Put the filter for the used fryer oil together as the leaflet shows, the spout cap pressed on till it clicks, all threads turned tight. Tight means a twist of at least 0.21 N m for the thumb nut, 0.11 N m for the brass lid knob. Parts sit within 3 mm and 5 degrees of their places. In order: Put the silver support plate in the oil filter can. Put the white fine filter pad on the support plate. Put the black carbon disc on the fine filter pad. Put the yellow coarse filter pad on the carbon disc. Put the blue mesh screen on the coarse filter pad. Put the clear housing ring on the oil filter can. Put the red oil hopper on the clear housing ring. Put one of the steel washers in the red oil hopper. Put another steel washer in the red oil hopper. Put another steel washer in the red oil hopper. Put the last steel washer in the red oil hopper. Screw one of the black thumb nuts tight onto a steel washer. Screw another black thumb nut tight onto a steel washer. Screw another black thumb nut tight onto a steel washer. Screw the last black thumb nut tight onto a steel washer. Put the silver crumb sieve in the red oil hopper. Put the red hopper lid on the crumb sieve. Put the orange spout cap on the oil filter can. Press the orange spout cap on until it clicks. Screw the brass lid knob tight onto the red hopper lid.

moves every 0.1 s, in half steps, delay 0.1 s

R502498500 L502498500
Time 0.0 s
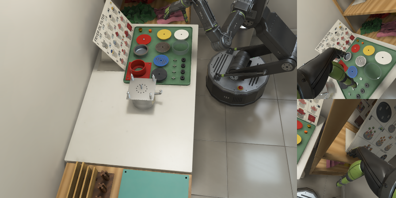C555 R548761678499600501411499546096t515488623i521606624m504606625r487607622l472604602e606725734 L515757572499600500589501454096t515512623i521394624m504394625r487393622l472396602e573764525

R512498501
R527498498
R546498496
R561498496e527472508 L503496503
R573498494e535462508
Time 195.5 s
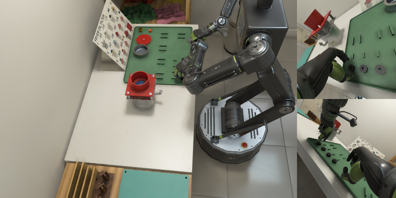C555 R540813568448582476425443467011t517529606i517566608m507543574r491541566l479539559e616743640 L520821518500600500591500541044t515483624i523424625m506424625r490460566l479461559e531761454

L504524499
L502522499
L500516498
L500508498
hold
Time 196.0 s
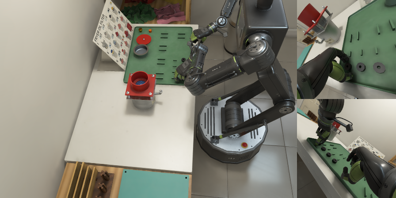C555 R540813568448582476425443467011t517529606i517566608m507543574r491541566l479539559e616743640 L520827518500600500591501541044t515483624i523424625m506424625r490460566l479461559e533764454

L502498499
Lt500494500i500506500m500506500
Lt500488500i500512500m500512500
Lt500488500i500512500m500512500
Lt500497499i500502499m500502499
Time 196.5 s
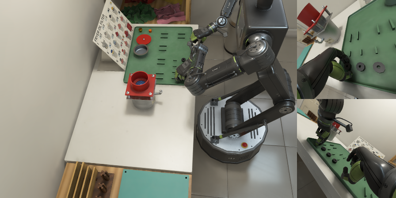C555 R540813568448582476425443467011t517529606i517566608m507543574r491541566l479539559e616743640 L520827518500600500591501541028t515475625i524432626m506432626r490460566l479461559e533764454

Lt501489497i499505499m500505498r500500499l500500499
Lt502480493i499509497m500509496r500500497l500500497
Lt503474491i499513496m499513495
Lt502475491i498513496m499513495r500500497
Lm499514495r500500497l501499498
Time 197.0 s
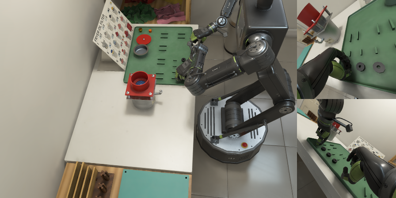C555 R540813568448582476425443467011t517529606i517566608m507543574r491541566l479539559e616743640 L520827518500600500591500541019t515469623i524436625m506435625r490460563l479461557e533764454

Lm500513495l501499498
Lt502477492i499512496m500512495r500500497l501499498
Lt502479493i499511497m501511496r500500497l500500498
Rt513506503i500508503m499500506r500499501 Ll500500498
Rt535522500i500534510m498510531r499500517l500499504 Li498510497r499499498l500500498
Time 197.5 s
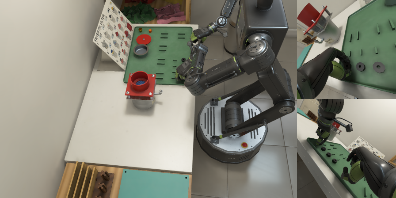C555 R540813568448582476425443467011t518529606i517566608m507543574r491540566l479539559e616743640 L520827518500600500591500541019t515470624i524436625m506435625r491460559l479460554e533764454

Rt546541489i501557503m497552551r495526548l496507529 Ll500499498
Rt535554475i506565485m498596530r492579546l487540544
Rt508555467i508540484m500595499r493598516l477574526 Lr500499499
Rt490539474i508517488r497575487l482573500
Rt488520486i505506495m501522484l495546483
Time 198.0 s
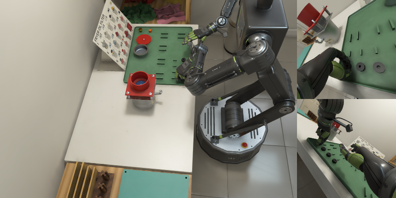C555 R540813568448582476425443467032t568592581i523638602m504640614r482623614l461592604e616743640 L520827518500600500591500541019t515470624i524436625m507435625r490459557l479459551e533764454

Rt492504499i503500500m500499501r500509492l500516488 Lr500499499l500499499
Rt496492510i502489510m500450521r501478513l502497502
Rt490484517i502481516m500402501r504423512l508456516
Rt482479517i502477516m501403459r507400474l516422495
Rt480484511m502442442r506427441l517428462
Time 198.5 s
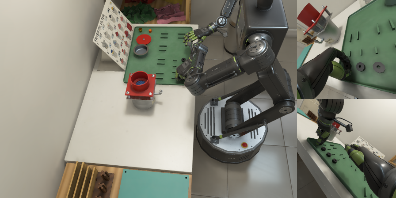C555 R540813568448582476425443467000t551592587i528627612m503573621r485588620l463593603e616743640 L520827518500600500591500541019t515470624i524436625m507435625r490458556l478458551e533764454

Rt485490504i501491505l516463454
Rt494497501i500493503l506494469
Rt499497500m500500493
Rt500498500m500501495l499501497 L500496498t503480493r500499500
Rr500500499l500500499 L500482498t502482494i499509497m499510496
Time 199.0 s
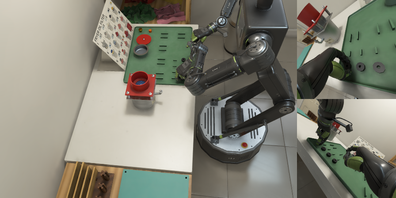C555 R540813568448582476425443467000t534579594i529610621m506540566r490538559l478537556e616743640 L520827518500600500591500541019t515470624i524436625m507435625r490458556l478458551e533764454

Rl500501499 L500466498502496500500t502484495i499508497m499509496
L499446494500486500500t502485496i499507498e489482504
L493430486500476500500m500508497e485474505
L481416475500468500500t501485496e471452500
L468410460500464500500e454412494
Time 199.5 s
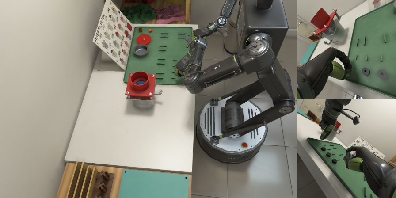C555 R540813568448582476425443467000t533578594i529610621m506540564r490538559l478538555e616743640 L519814516500600500585500552020t516470624i524436625m506435625r490457556l478458550e531760454

L454412442500460500500e452390477
L445422428500458500500e463386463
L437436416499456498500e476388453
L432444410499456498500e487388450
Re500498500 L431454410500456500500e498396456
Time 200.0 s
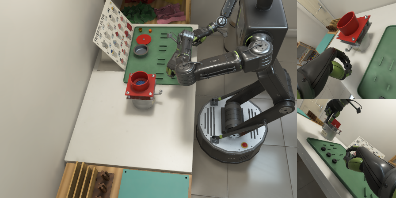C555 R540813568448582476425443467000t533578594i529610621m506540564r490538559l478538555e616743640 L504793498500600500559500581020t515471624i524436625m506435625r490457556l478458550e521733446

L429458410500456500500e505408462
L429460410500456500500e508440465
L429462410498458500500e510468465
L436466413498460500500e510474474
L443470425500466502500e507472487
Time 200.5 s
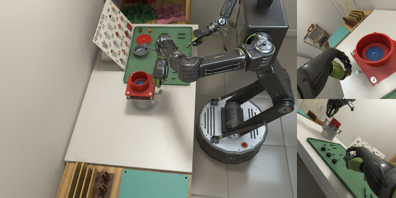C555 R540813568448582476425443467000t533578594i529610621m506540564r490538559l478538555e616743640 L484782474501600500521500598020t515471624i524436625m506435625r490457556l478458550e522713435

L459482445500476502500e503486495
L476496464500484500500
L490508481500492500500t501486496m500507498
L497506495
L500504500
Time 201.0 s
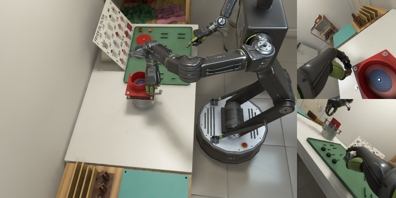C555 R540813568448582476425443467000t533578594i529610621m506540564r490538559l478538555e616743640 L476781463500600501504499600020t515470624i524436625m506435625r490457556l478458550e523710432

hold
L502500499
Lt501487496i498506498m500507497
hold
hold
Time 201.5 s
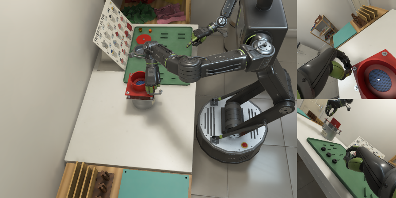C555 R540813568448582476425443467000t533578594i529610621m506540564r490538559l478538555e616743640 L476781463500600500504500600020t515471624i524436625m506435625r490457556l478458550e523710432

R499482496 Lt501485496i499507498
R494466492500498500500 Lt501484495m500508497
R480456481500496500500 Lt501483495i499508498
R463452467500494500500
R442460450500492500500 Lt501484495
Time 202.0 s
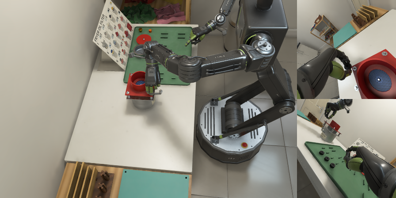C555 R536806566448582475426443465000t533578594i529610621m506540564r490538558l478538555e615741641 L476781463500600500504500600020t515471624i523436625m506435625r490457556l478458550e523710432

R425470435500492500500
R415476425500492500500
R410480420500490502500e399556464
R410482420500490500500
R409482421502490500500
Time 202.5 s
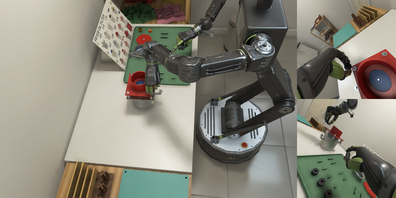C555 R514799546450582471429442459000t533578594i529610621m506540564r490538558l478538555e599755635 L476781463500600500504500600020t515471624i523436625m507435625r490457556l478458550e523710432

R411482422502490500500
R409482421500492500500
R409482421500492500500
R411482424500492502500e402488434
R416482427498492501500
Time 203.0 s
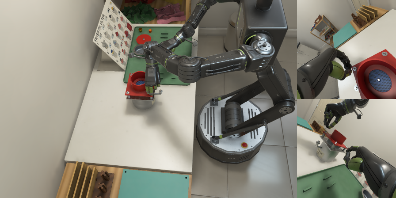C555 R489795524454582467433443452000t533578594i529610621m506540564r490538558l478538555e569760620 L476781463500600500504500600020t515471624i523436625m507435625r490457556l478458550e523710432

R426486438498492500500
R443496452
R461502466500498500500
R481506483
R493504494
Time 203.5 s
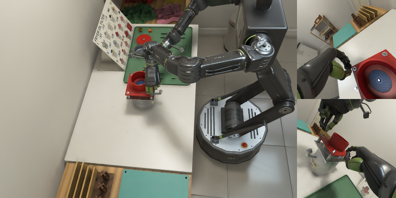C555 R472794510456582464436443449000t533578594i529610621m506540564r490538558l478538555e551756604 L476781463500600501504499600020t515471624i523436625m507435625r490457556l478458550e523710432

R500504500 Lt501485496i499507498
hold
hold
R502498500
hold
